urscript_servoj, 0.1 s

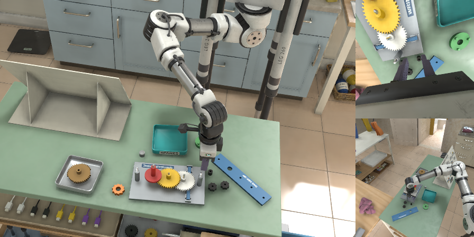R joints 60 104 -100 110 100 -77 -52, 710 -59 933, 0 -1 -100, -99 -16 0, 34. Torso joints 675. Base. Camera 1568 -23 2008, -69 -11 -72, -22 97 6
servoj([1.0535, 1.8155, -1.7454, 1.9112, 1.7385, -1.3358, -0.9130])
rq_move(177)
set_torso([0.675])
set_base([0.000, 0.000, 0.0000])

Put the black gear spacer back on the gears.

servoj([1.0172, 1.7966, -1.7834, 1.9554, 1.6999, -1.2993, -0.8324])
set_torso([0.674])
